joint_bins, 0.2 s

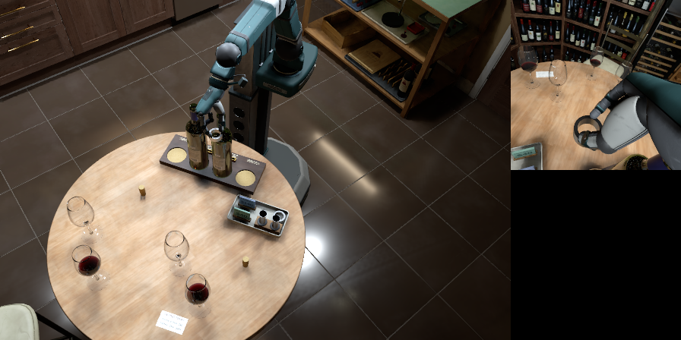R joints 92 18 78 43 40, 73 -641 340, 38 -20 -90, -54 -84 -3, 14, tips 15 27 124, 15 67 126, 6 44 66. Torso joints 677. Base. Camera 569 -1448 1451, -23 53 -81, 89 45 4

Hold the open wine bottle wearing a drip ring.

141 114 135 132 129 0 128 128 128 128 128 128 128 128 128 128 128 128 128
